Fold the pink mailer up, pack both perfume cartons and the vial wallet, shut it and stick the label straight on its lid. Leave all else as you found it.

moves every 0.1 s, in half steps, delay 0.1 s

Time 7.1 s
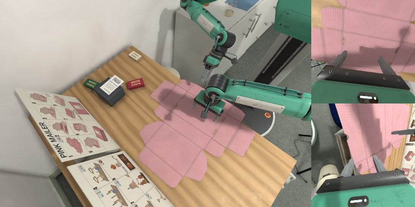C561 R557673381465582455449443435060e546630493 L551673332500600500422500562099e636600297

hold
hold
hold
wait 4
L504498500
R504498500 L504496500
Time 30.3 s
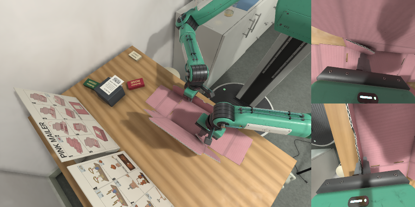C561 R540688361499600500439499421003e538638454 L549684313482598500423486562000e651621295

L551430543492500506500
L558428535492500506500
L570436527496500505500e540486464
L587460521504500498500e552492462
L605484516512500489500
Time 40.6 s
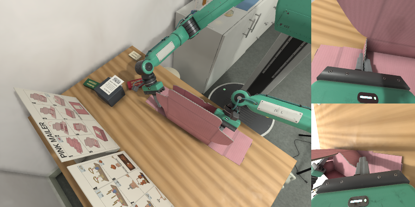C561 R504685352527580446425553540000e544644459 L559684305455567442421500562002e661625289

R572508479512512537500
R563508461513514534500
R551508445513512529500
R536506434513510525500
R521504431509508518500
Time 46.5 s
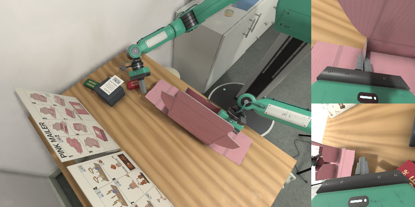C561 R479685368522566428418552523000e543642462 L560684304446567448422485561002e668627287

R529480474508510512500 L501518502496500497500
R519456479516516519527 L499518503492500493500e480500510
R519456479520518521500 L499518503491500491500e475498513
R520464478519520524528 L499520503492500493500
R516466478520522526500 L500520500493500495500
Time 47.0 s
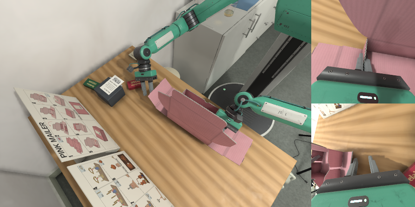C561 R484678363504576435415537538044e543641469 L560684305451567444421494562002e663625288

R522468477520520526516 L500520500492500493500
R539466480515518521500
R557468480514514518500 L502518499
R564470476513512516500
R565472469512512514500
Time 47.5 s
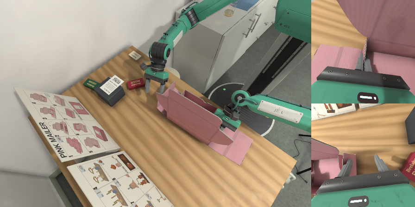C561 R494669357478583448418513555070e543641469 L559684305454567442421500562002e661625289

R564478463513512512500
R562488459512510510503
R560508458508506507500
R553528459
R540542468
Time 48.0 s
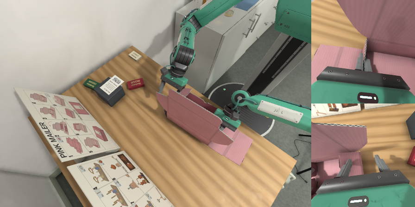C561 R510667347466584458422500563073e546646457 L559684305454567442421500562002e661625290

R528548479500498500487
R513532491
hold
R501502502
hold
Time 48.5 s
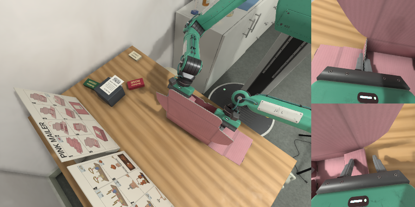C561 R514674343466584457422500563060e549649456 L559684305454567442421500562002e661625290

hold
hold
R498520501
R496536500502498499490
R496542500
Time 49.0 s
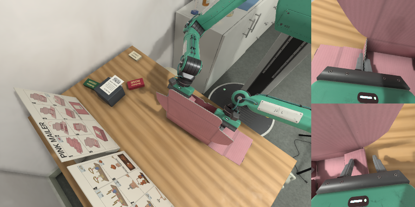C561 R514677343466584457422500562060e550650456 L559684305454567442421500562002e661625290

R495540503501500502477
R492532502501500502500
R487524505
R487516505503500501468
hold
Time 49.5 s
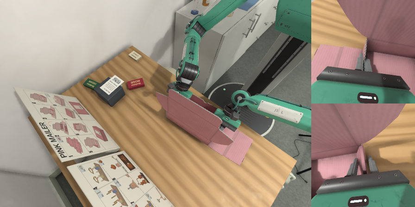C561 R514683343467583456421501561024e552651457 L559684305454567442422500562002e661625290

hold
hold
hold
hold
hold
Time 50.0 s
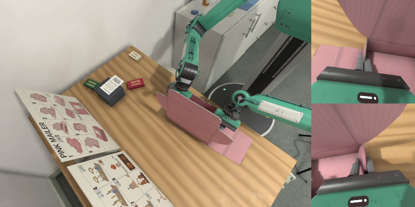C561 R514683343468583455421502561021e551651457 L559684305454567442422500562002e661625290

hold
hold
R488506506
R488502506
R488500506
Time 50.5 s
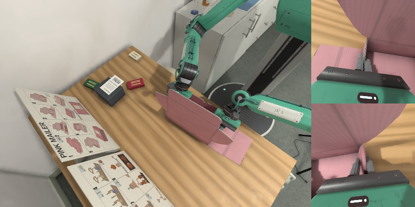C561 R514683343468584455421502561020e551651457 L559684305454567442422500562002e661625290

hold
hold
hold
hold
hold
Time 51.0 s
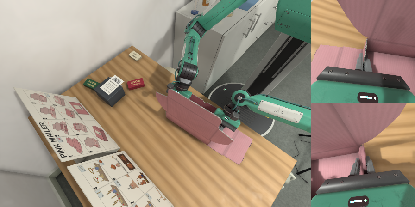C561 R514683343468584456421502561019e551651457 L559684305454567442422500562002e661625290

R488498508512502514519
R487498509520502526527
R493500504521500528500
R496502502519500524500
R496502502513500516500
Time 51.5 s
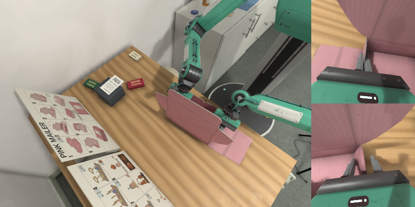C561 R512683344454582467423481560047e550650454 L559684305454567442422500562002e661625290

hold
hold
hold
R497504504500502500460
R497504504500502500460
R495502503503500501460
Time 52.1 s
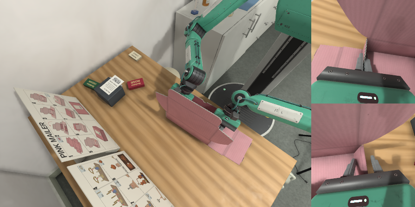C561 R513683344452582468423479560033e551651453 L559684306454567443422500563002e661625290

R489500505503500501490
R495504503504502503490
R498502501502502504490
R500500500501502502480
hold
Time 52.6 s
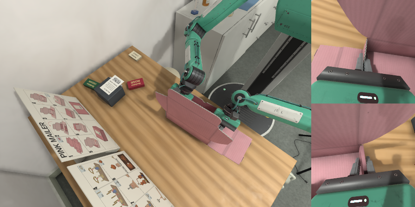C561 R511684344452582468423478560020e551651453 L559684306454567442422500563002e661625290

hold
hold
hold
R502500499500500500500 L502500499500500500500
hold
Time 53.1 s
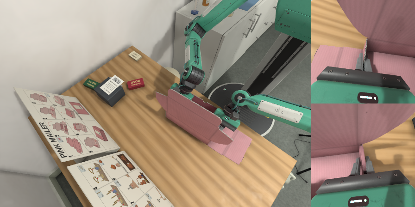C561 R512683344454582467422480560017e550650454 L559684306453567443422499563002e661625289

hold
hold
hold
R503502501496502497504
R503504501490504489510
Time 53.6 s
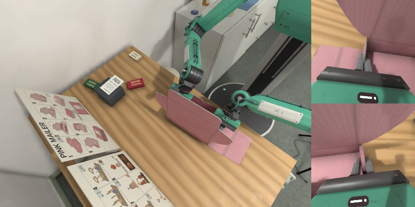C561 R512683344457583465421484560015e550650454 L559684305454568443422500563002e661625289

R504506500488504486505
R505504497487502484500
R504510498
R503518501496502497497
R503522501
